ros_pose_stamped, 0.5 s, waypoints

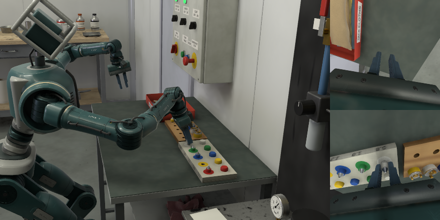R 591 -177 46, 34 -1 -94, 0 100 -1, 18. L 402 333 143, 21 0 -98, -98 0 -21, 20. Base. Camera 138 -1499 679, 24 91 -34, 97 -25 1
right_pose: {position: {x: 0.5915, y: -0.1774, z: 0.0456}, orientation: {x: -0.003, y: 0.985, z: -0.006, w: 0.171}}
right_gripper: {position: 0.0180}
left_pose: {position: {x: 0.4021, y: 0.3334, z: 0.1426}, orientation: {x: -0.703, y: 0.703, z: -0.073, w: 0.076}}
left_gripper: {position: 0.0203}
base: {forward: 0.0000, left: 0.0000, turn_left: 0.000}

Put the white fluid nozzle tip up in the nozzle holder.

right_pose: {position: {x: 0.5915, y: -0.1774, z: 0.0376}, orientation: {x: -0.004, y: 0.985, z: -0.004, w: 0.171}}
right_gripper: {position: 0.0150}
left_pose: {position: {x: 0.4020, y: 0.3326, z: 0.1434}, orientation: {x: -0.703, y: 0.703, z: -0.073, w: 0.076}}
base: {forward: 0.0001, left: -0.0005, turn_left: 0.000}
